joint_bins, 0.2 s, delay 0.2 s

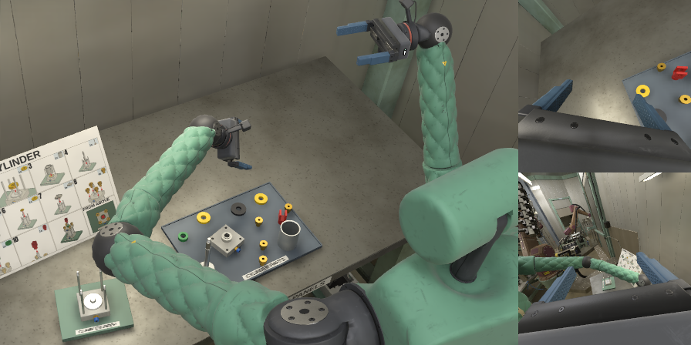R joints 42 18 1 112 -79 86 -24, 731 -161 680, 7 99 -7, 100 -8 -6, 110. L joints 62 25 -76 72 98 -44 92, 941 -39 176, 18 -72 -67, -84 24 -49, 110. Torso joints 832. Base. Camera -383 644 1656, 60 -33 -73, -37 -92 12

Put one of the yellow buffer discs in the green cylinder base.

128 128 128 128 128 128 128 255 130 126 125 125 150 117 131 255 128 128 128 128
